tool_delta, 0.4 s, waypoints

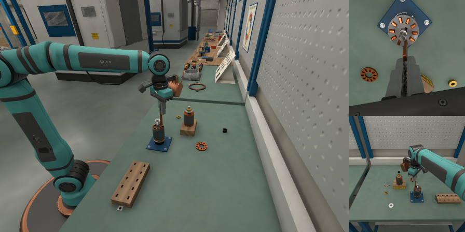R -68 371 649, 0 100 0, -65 0 76, 4. Camera 555, -2 52 85, 100 3 0

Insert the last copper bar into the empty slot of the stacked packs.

R500500545500500500496
